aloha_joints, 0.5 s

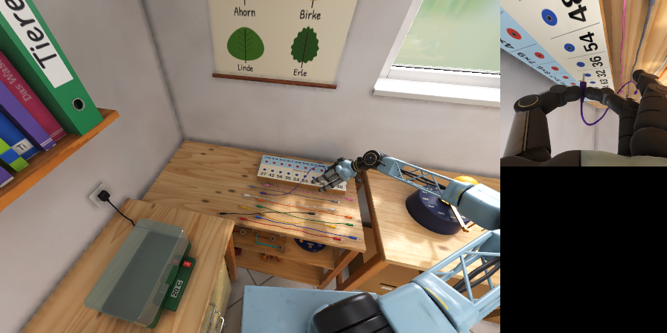R joints 70 82 70 97 124 -36 40, 791 -169 103, 40 49 -77, -83 56 -7, 4, tips 0 -16 158, 30 94 176, 0 12 161, -30 95 176. Torso joints 560. Base. Camera 21 207 933, 70 4 -72, 5 -100 0
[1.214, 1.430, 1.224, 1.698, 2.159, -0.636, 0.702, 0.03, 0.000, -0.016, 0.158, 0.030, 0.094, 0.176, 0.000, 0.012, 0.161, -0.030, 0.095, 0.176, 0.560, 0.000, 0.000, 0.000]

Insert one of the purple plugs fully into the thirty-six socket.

[1.227, 1.530, 1.250, 1.646, 2.200, -0.619, 0.644, 0.00, 0.000, -0.007, 0.153, 0.030, 0.092, 0.177, 0.000, -0.003, 0.152, -0.030, 0.092, 0.177, 0.561, 0.000, 0.000, 0.000]
